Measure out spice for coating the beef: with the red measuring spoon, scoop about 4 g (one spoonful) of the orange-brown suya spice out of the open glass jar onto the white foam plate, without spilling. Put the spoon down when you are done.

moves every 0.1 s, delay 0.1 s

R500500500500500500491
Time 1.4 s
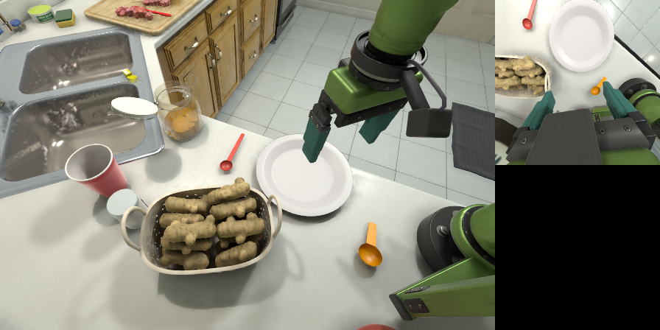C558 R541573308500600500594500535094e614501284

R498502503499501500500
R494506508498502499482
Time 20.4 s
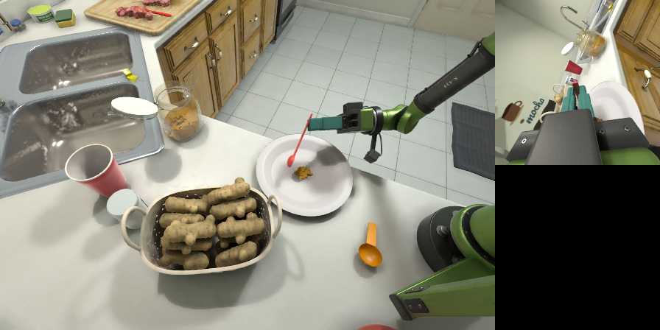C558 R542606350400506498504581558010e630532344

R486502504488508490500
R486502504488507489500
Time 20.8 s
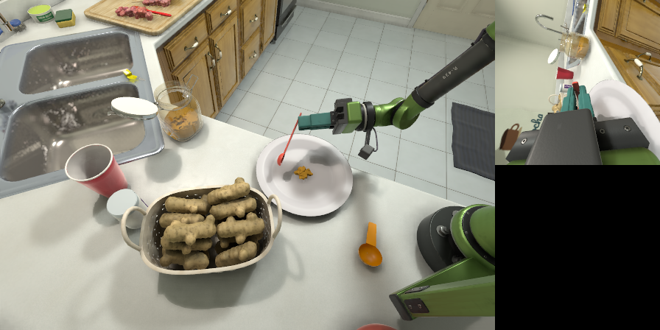C558 R535607352403525507526589537010e619521335

R484504504488507489500
R485504504488506489500
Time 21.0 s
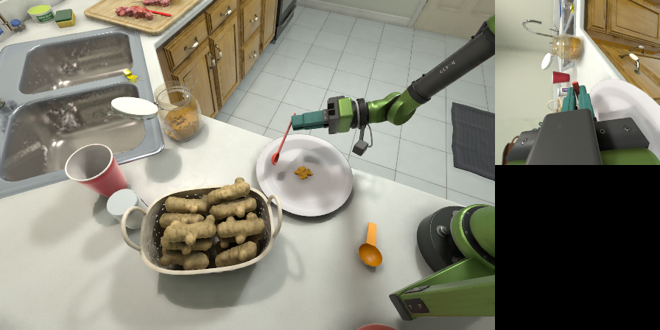C558 R533608353405531509533590530010e616520333

R484504503488505488500
R484505503487505488500
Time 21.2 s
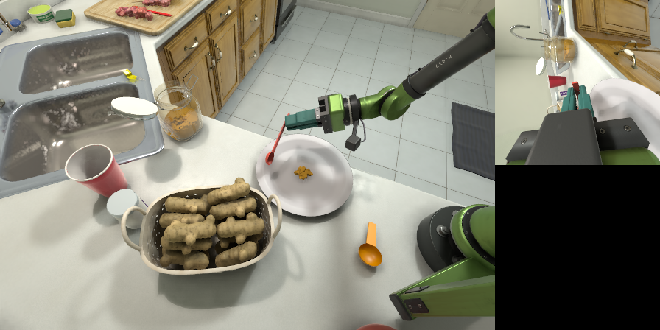C558 R529609354409540510541589520010e613517330

R484505503487505488500
R483506503487504488500
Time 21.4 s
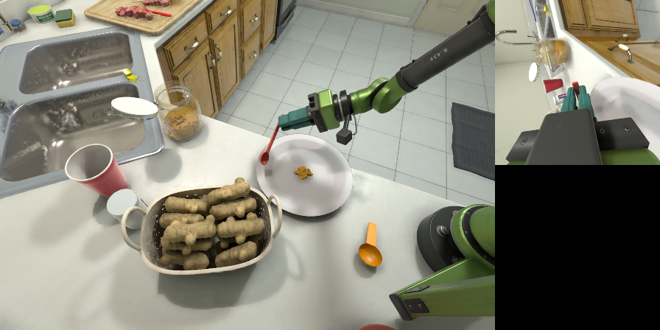C558 R525610354415551508552585507010e609516326

R483507503487504488500
R484507503487504488500
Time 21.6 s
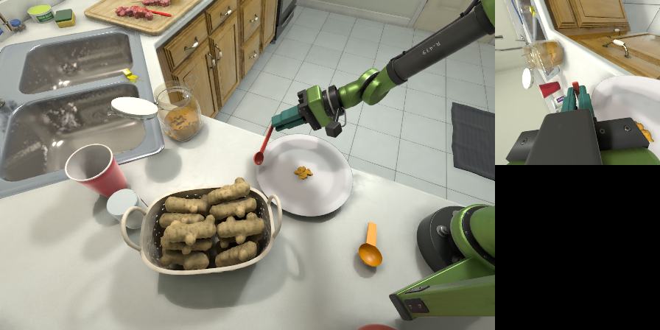C558 R522611355419558505558582500010e608516326

R484507504488504488500
R484509504488504487500
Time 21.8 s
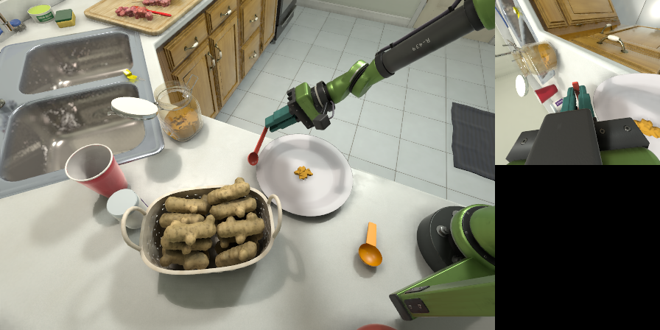C558 R517613356426567501567574490010e604517327

R484510503487503487500
R485510502487503487500
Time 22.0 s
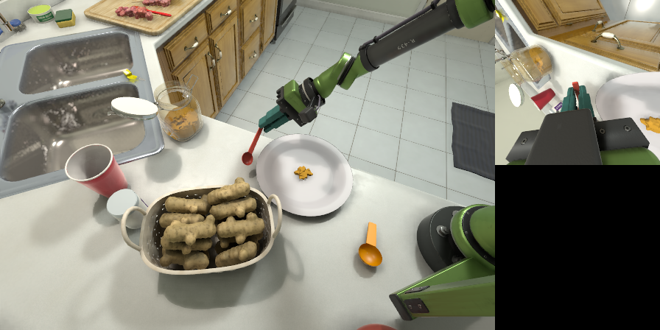C558 R514615356431572497572568483010e600518326

R486511502487502487500
R486511502488501486500
